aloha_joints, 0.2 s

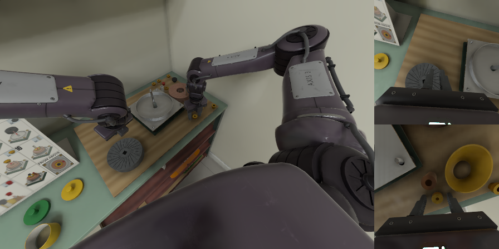R joints 106 43 -126 93 -64 10 -44, 510 -263 889, 0 0 -100, 4 -100 0, 52. L joints 128 13 -124 115 -72 -1 35, 487 106 1016, 44 25 -86, 50 -87 0, 15. Torso joints 740. Base. Head -25 54. Camera 122 -32 1440, 52 -25 -82, -43 -90 0
[2.226, 0.226, -2.156, 2.015, -1.254, -0.020, 0.618, 0.13, 1.848, 0.755, -2.199, 1.624, -1.125, 0.177, -0.761, 0.47, 0.740, 0.000, 0.000, 0.000, -0.441, 0.951]

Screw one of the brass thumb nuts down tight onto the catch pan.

[2.226, 0.226, -2.156, 2.015, -1.254, -0.020, 0.618, 0.13, 1.848, 0.757, -2.199, 1.624, -1.125, 0.178, -0.763, 0.11, 0.739, 0.000, 0.000, 0.000, -0.441, 0.951]
